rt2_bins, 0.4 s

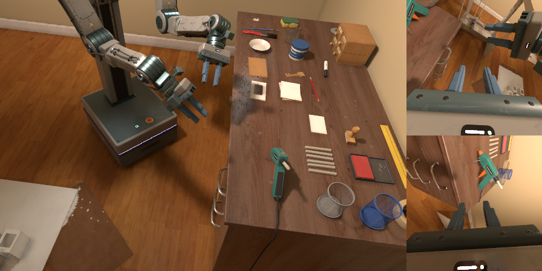R 811 -89 922, 72 37 -58, 43 42 80, 34. L 710 37 939, 57 -61 -55, -50 -79 36, 34. Camera 1277 -506 1583, -46 44 -77, 62 78 7

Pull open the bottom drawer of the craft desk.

0 128 128 100 128 128 128 177 128 128 100 128 128 128 175
